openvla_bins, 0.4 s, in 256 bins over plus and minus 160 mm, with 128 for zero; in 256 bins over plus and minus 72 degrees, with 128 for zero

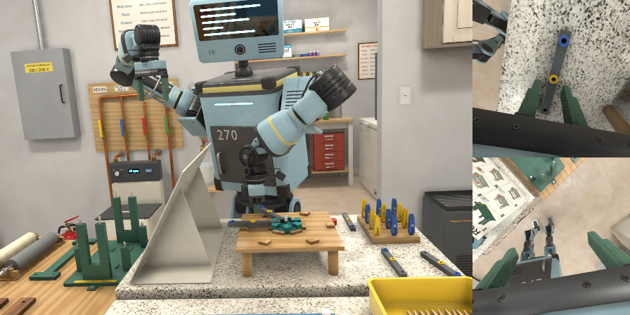R -290 -212 1343, 6 98 18, -83 -5 56, 110. L 67 196 1214, 6 98 18, 1 18 -98, 32. Base. Camera 1336, -6 -98 -18

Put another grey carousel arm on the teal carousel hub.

128 128 128 128 128 128 255 129 134 129 128 128 128 0 128 128 128
